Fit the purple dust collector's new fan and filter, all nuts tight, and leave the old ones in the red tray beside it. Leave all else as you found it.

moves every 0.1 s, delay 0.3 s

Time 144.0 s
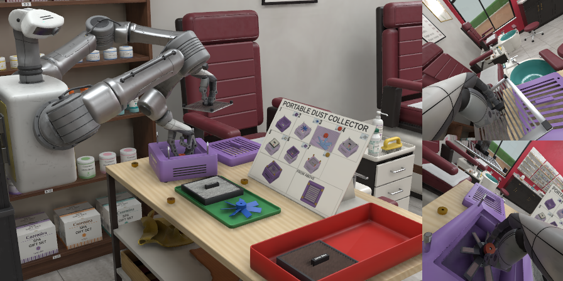C518 R471649682501600500594499533020t515532634i526568635m507567635r489547560e480547611 L496613740500600500439500421007t516463634i526440635m506440634r489453560e395543727

R500499500500537501500 Lt500479493
R500499500500551500500t500500499i500501500 Lt500479493
R499500499500557500500t500501499i500502500m500501499 Lt500479492
R499500499500557500500t500498499i500504500m500503499 Lt500479492
R499500498500557500500t499496500i500504500m500504500 Lt500479492
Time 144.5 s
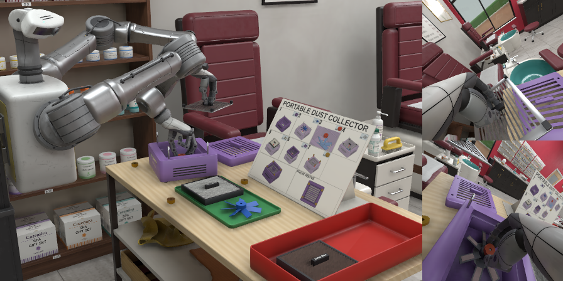C518 R472648682500600500600500494024t515529634i526569635m507569636r489547560e477550616 L496613740500600500439500421007t516463634i526440635m506440634r489453560e395543727

R499499498500557500500 Lt500479493
R499500498500558500500t500499500m500503500r500498504 Lt500479493
R498500498500558501500t500501500i500501500r500497507 Lt500479493
R499500498500557501500r500497507 Lt500479492
R499500498500557500500i500501500r500499506 Lt500479492
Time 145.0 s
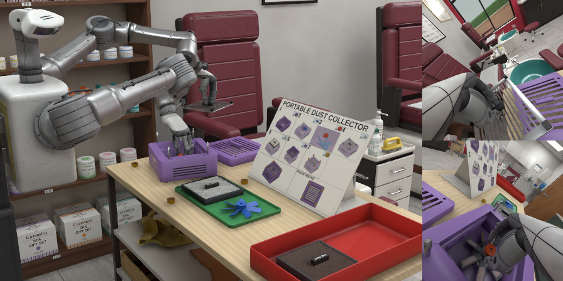C518 R472648682501600500545500411031t514526634i526573635m507573635r489547560e471565627 L496613740500600500439500421007t516463634i526440635m506440634r489453560e395543727

R499500497500558500500r500500504 Lt500479492
R500500497501558501500r500500503 Lt500479492
R500499497501557501500 Lt500479493
R500499497501557501500t500501500i500499500m499499500r500500501e536509465 Lt500479493
R500499498501558502500t501504500i500496500m499496500 Lt500479493
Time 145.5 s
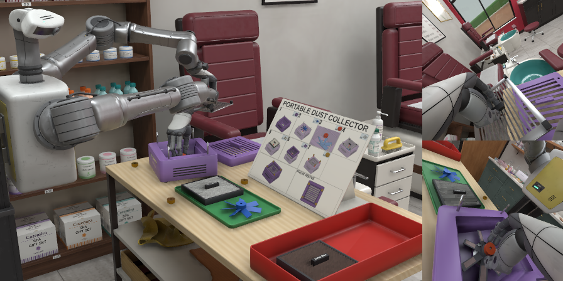C518 R471649683501600500445501416032t515527634i526574635m507574635r489544570e474581626 L496613740500600500439500421007t516463634i526440635m506440634r489453560e395543727

R499498498501557502500 Lt500479492
R499497498501549502500t501504500i500496500m500496500 Lt500479492
R499497498501537502500t500503500i500496500m500496500 Lt500479492
R499498498501514502500t500503500i499500500m500496500 Lt500479493
R499499499501490502500t500499500i499500500m500501500 Lt500479493
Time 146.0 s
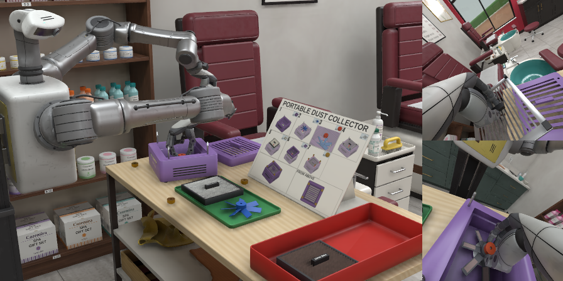C518 R471649682502600500400502503025t515530634i526571635m506571635r489544571e492584605 L496613740500600500439500421007t516463634i526440635m506440634r489453560e394543727

R499500499500466501500t500504499i499497499m500499499r500500499 Lt500479493
R499499499500451500500t501510497i500494498m500496498r500500497 Lt500479493
R499499499499445500500t501513496i499492498m500494498 Lt500479492
R499499499499443499500t501512497m500493498r500500497 Lt500479492
R499498498499443499500t500511497r500500497 Lt500479493
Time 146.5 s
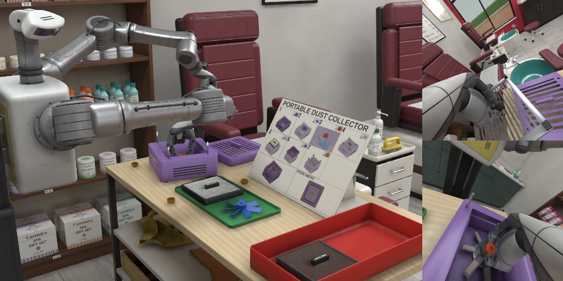C518 R472649682500600501400500492022t515532634i525570635m506570635r489544571e494585602 L496613740500600500439500421007t516463634i526440635m506440634r489453560e394543727

R499498498499443498500t500511497r500500497 Lt500479493
R499498498499443498500t500512497r500500497 Lt500479493
R499498498499443498500t500512497r500501497 Lt500479493
R499498498499444499500t500512497r500501497 Lt500479492
R500498498500444499500t500512497r500501497 Lt500479492
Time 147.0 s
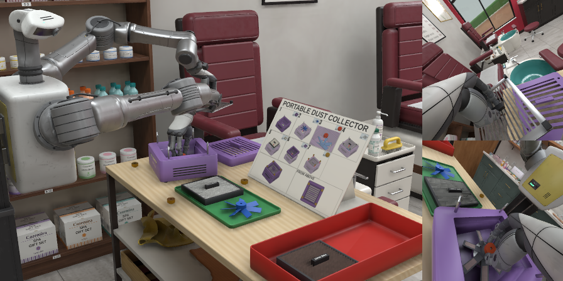C518 R471649682499600501457501410020t516533634i525569635m506569635r489544566e476582624 L496613740500600500439500421007t516463635i526440635m506440634r489453560e394543727

R500498498500443499500t500512497e497466498 Lt500479492
R500498498500443499500t500512497r500501498 Lt500479493i497511496
R500498499500444499500t500512497 Lt499479493
R500499499500444499500t500513496r500502499 Lt499479493
R501499499500444500500t500512496 Lt499479492i498510496m500510495
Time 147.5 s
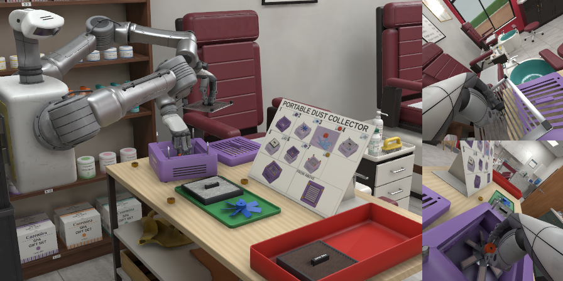C518 R471649682500600500557500418020t516533634i525568635m506569635r489545561e471567627 L496613740500600500439500421007t516463634i526440635m506440634r489453560e395543726

R500498499500446500500t500513497i500495499 Lt499479492
R500498499500453500500t500513497 Lt499479492
R500498499500465500500t500509497i500497499m500496498 Lt499479492m499509495
R500499499501488500500t500503499i499499499m500499499 Lt499479492
R500499499501513500500t500499500i499500500m500501500 Lt499479492
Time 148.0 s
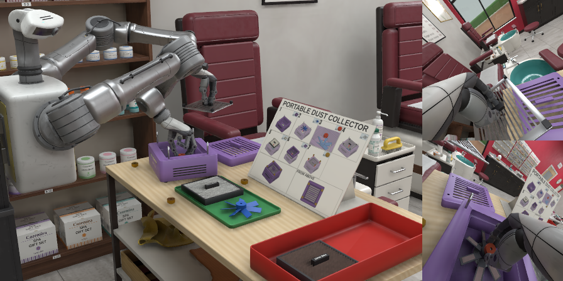C518 R471649682500600500600500506020t516532634i525568635m506568635r489547560e476551617 L496613740500600500439500421007t516463634i524439635m507441634r489453560e395543726

R500499499500535500500i499501500 Lt499480493m500510495
R500499499500550500500t500499500i500501500m500501500 Lt499480493
R499499499500557500500i500502500m500501500 Lt499480493
R499499499500558500500t500498499i500504500m500504500 Lt499479493m499509496
R499500498500558500500t500498499 Lt499479492i499510496
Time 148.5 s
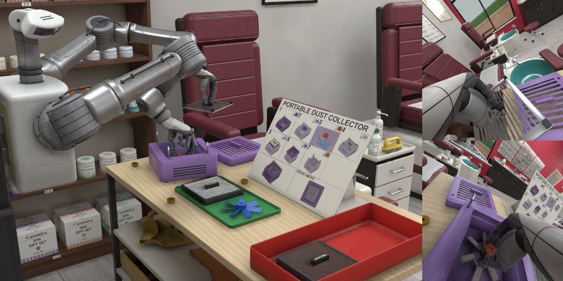C518 R471648682500600500600500495023t515530634i525569635m506569635r489547560e477551616 L496613740500600500439500421007t516463634i524439635m507440634r489453560e394543727

R499500498500557500500t500498500 Lt499479492
R499500498500557500500i500502500m500502500r500498504 Lt499479492
R499500498500557501500r500499505 Lt499480492m498510495
R499500498501558501500i501501500r500499506 Lt499480493
R499500497501558500500i501501500r500499506 Lt499480493
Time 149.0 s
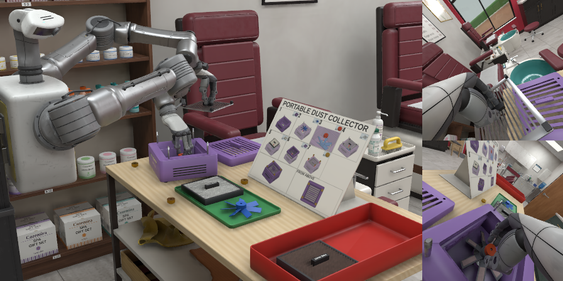C518 R472648683501600500545500411030t515527634i525573635m506573635r489547560e471566627 L496613740500600500439500421007t516463634i525440635m508440635r489453560e395543726

R499499497500557501500r500499505 Lt499480492
R500499498500557501500r500498504 Lt499479492
R500500498500557501500e529514473 Lt499479492
R499499497501558501500t500501500i500499500m501499500 Lt499480493e503503499
R499498497501558502500t501504500i500495500m501496500r500500501e539506454 Lt499480493m499510494
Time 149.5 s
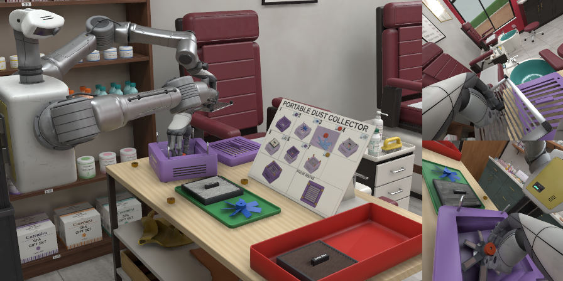C518 R471648683501600500445501416031t515527634i526574635m506574635r489544569e474581625 L496613740500600500439500421007t516463634i525440635m507440635r489453560e394543727

R500496498501556502500i500496500 Lt499480493
R499500497501549502500t501504500i500496500m500496500 Lt499479493
R499498498501537502500t500503500i500496500m500496500 Lt499479493m499510495
R499498499501514502500t500500501i500501500m500496500 Lt499479492
R499498499501490501500t500503500i499500500m500499500r500500499 Lt499479492
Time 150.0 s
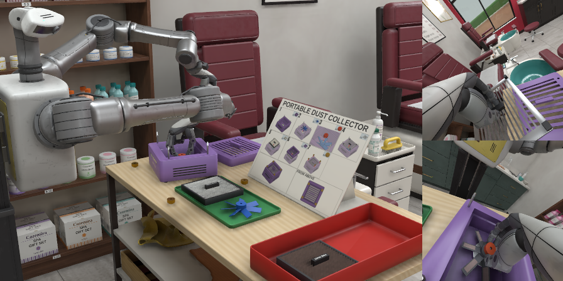C518 R472649682502600499400502503024t515531634i526571635m507571635r489543571e492584605 L496613740500600500439500421007t516463634i525440635m507440634r489453560e395542727

R499499499501466501500t501509498i499497499m499497499r500500497 Lt499479492
R499500499500451500500t501514495i499494498m499495497 Lt498479493
R499499499499445500500t501511496r500500497 Lt498479493
R498499499499443499500t500511496i499494498r500500497 Lt498479493
R498498498499443499500t500510497r500500497 Lt498479492
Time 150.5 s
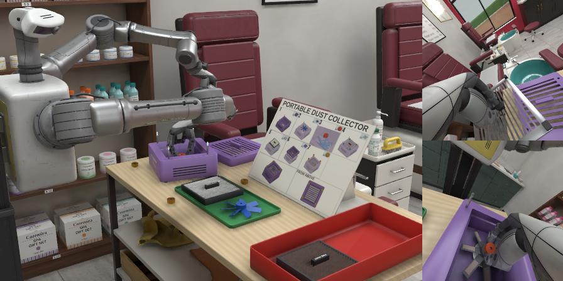C518 R472649682500600501400500492021t516533634i525570635m507569635r489543570e494584602 L496613740500600500439500421007t516463634i525440635m507440634r489453560e395542727

R499498498499443498500t500511497i499493498m500495498r500500497 Lt498479492
R499498498499443498500t500511497r500501497 Lt498479492
R499498498499444498500t500511498r500501497 Lt498479492
R500498498499443499500t500511497i499493499r500501497 Lt498479492
R500498498500443499500t500511497r500501497 Lt498479492
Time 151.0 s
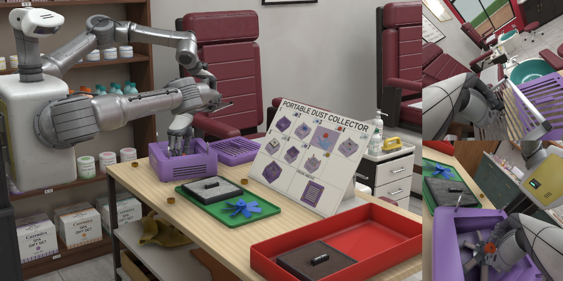C518 R471649683499600501457501410020t516533633i525570635m506568634r489544565e475582624 L496613740500600500439500421007t516463634i525440635m507440634r489453560e395542726

R500498498500444499500t500512497 Lt498479492
R500498498500444499500t500511497r500501499 Lt498479492
R501498499500444499500t500512497r500501499 Lt498479493
R501498499500444499500t500512496i500494498m500496499 Lt498479493
R500498499500444500500t499512496 Lt498479492
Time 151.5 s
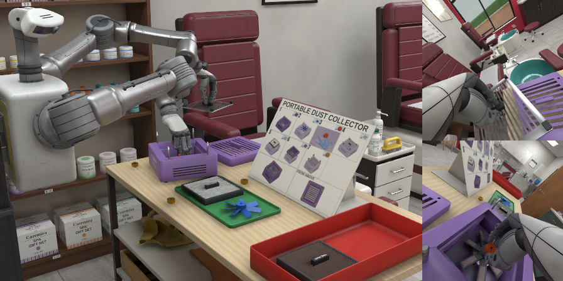C518 R471649682500600500557500418020t516533634i525569635m506568634r489545561e471567627 L496613740500600500439500421007t516463634i525440635m507440634r489453560e395542726

R500499499500446500500t499513496 Lt498479492
R500498499500453500500t499513497i499495499e515481476 Lt498479492
R500498499500463500500t499513497 Lt498479492
R500498499501479500500t499513497 Lt498479492
Rt499513496 Lt498479492
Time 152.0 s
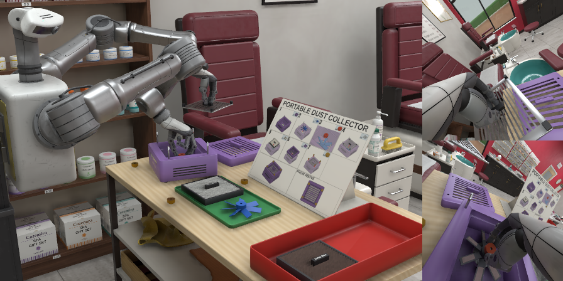C518 R471649682500600500600500506020t516532634i526568635m506567634r489546560e477552617 L496613740500600500439500421007t516463634i525440635m507440634r489453560e395543726

Rt499513496 Lt498479492
Rt499513496 Lt498479492
R500499499500503500500t499509498i499496499m500497499 Lt498479492
R500499499500510500500t500503500i500499500m500499500 Lt497479493
R500499500500520501500t500499500i500501500m500501500 Lt497479493
R500499500500536501500 Lt497479492
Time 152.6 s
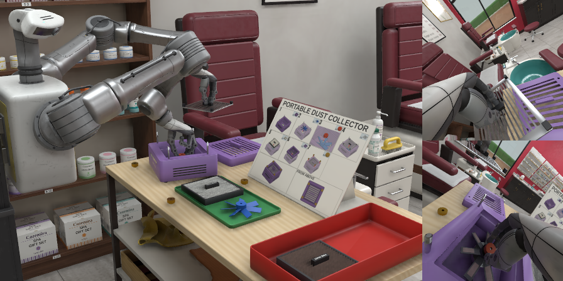C518 R471648682501600500594499533020t516532634i525569635m506567635r489546560e480548611 L496613740500600500439500421007t516463634i525440635m507440634r489453560e395543726

R501499499500550500500t500500499i500501500m500501500 Lt497479492
R500500499500557500500t500500499i500502500m500501500 Lt497479492
R499500499500558500500t500498500i500504500m500504500 Lt497479492
R499500498500558500500i500504500 Lt497479492
R499500498500557500500 Lt497479492
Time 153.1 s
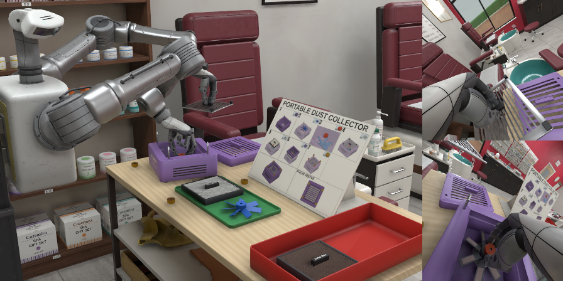C518 R471648682500600500599500484024t515529634i525570635m506569635r489546560e476553619 L496613740500600500439500421007t516463634i525440635m507440634r489453560e395543726

R499500498500557500500m500502500r500498505 Lt497479492
R498500498500557500500m500502500r500497507 Lt497479492
R499500498500558501500r500498508 Lt497479492
R499500498500558501500r500499506 Lt497479492
R500499497501557501500r500500504 Lt497479492
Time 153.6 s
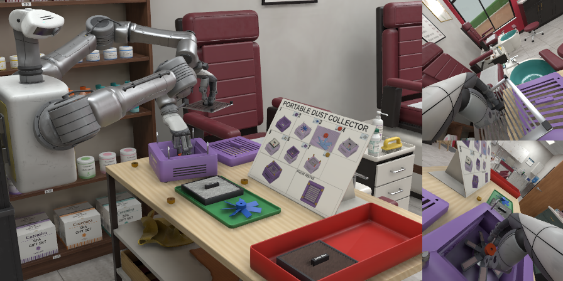C518 R472648682501600500536500407030t515527634i525574635m506573635r489546561e470569628 L496613740500600500439500421007t516463634i525440635m507440634r489453560e395543726

R500499497501557500500 Lt497480492
R500499497500558501500 Lt497480492
R499499498500558502500t500502500i500498500m500499500r500500501e534511465 Lt497479492
R500499498501558501500t501505500i500495500m500496500 Lt497479493
R500499497501556501500 Lt497479493
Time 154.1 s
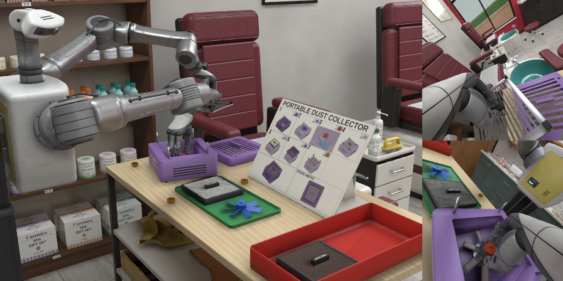C518 R472648683502600501437501422031t515527634i525574635m506574635r489543570e477582623 L496613740500600500439500421007t516463634i525440635m507440634r489453560e395543726

R499498497501549502500t501505500i500495500m500496500 Lt497479493
R499498498501537503500t500501500i500500499m500496500 Lt497479492
R499498499501514502500t500499500i500501500m500496500 Lt497479492
R499498499501489501500t500503499i500498499m500499499 Lt497479492
R499499500501466501500t501509498i500495499m500497498r500500498 Lt497479492
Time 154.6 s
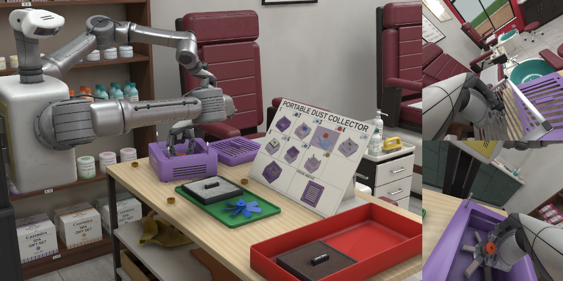C518 R472649682502600499401502511023t515531634i526570636m506571635r489543571e495584600 L496613740500600500439500421007t516463634i525440635m506440634r489453560e394543726

R499500499500451500500t501513497i499493499m500496498r500500497 Lt496480492
R499499499499445500500t501513497i499493499r500500497 Lt496480492
R498499499499443499500t501513496i499492498m500494498r500500497 Lt496480492
R498499499499443499500t501513496r500500497 Lt496479493
R498499498499443499500t501513496r500500497 Lt496479493
